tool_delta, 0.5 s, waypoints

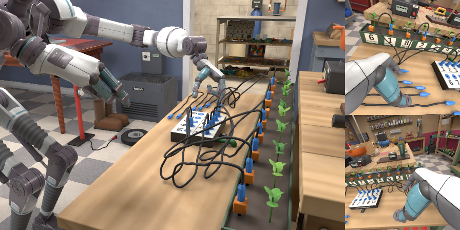R -148 214 662, 39 76 52, 81 -1 -59, 50, tips 21 9 154, 21 106 155, 9 55 93. L 138 379 1153, -30 75 -59, -95 -24 18, 50, tips 21 -9 153, 22 -106 155, 8 -54 93. Base. Camera 409, 0 37 93, 100 0 0

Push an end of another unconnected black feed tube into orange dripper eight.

R500500500500500500499t501500500m500500499 L511506486500500500501t500500500i500500500m500500500 B500500500
